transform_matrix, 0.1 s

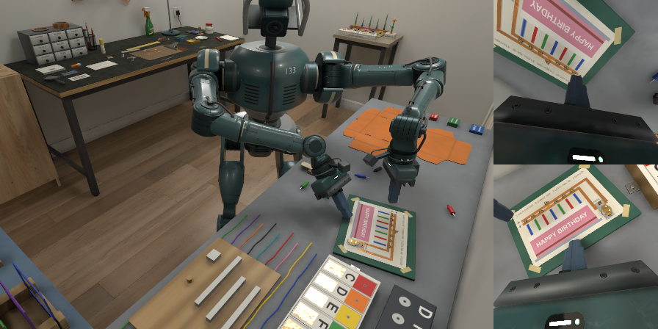R 521 187 24, 50 47 -73, 67 -74 -1, 0. L 505 313 65, 9 9 -99, -99 11 -8, 0. Base. Camera 1166 -132 635, -82 5 -57, 4 100 3
right matrix: 0.541 0.673 0.505 0.521 0.485 -0.740 0.466 0.187 0.687 -0.007 -0.727 0.024; gripper: 0.000
left matrix: -0.106 -0.990 0.094 0.505 -0.989 0.115 0.092 0.313 -0.102 -0.083 -0.991 0.065; gripper: 0.000
base: 0.000 0.000 0.000

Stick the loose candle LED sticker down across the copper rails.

right matrix: 0.549 0.673 0.496 0.521 0.493 -0.740 0.458 0.187 0.675 -0.007 -0.738 0.016
left matrix: -0.006 -0.994 0.106 0.557 -0.999 0.011 0.045 0.309 -0.046 -0.105 -0.993 0.058
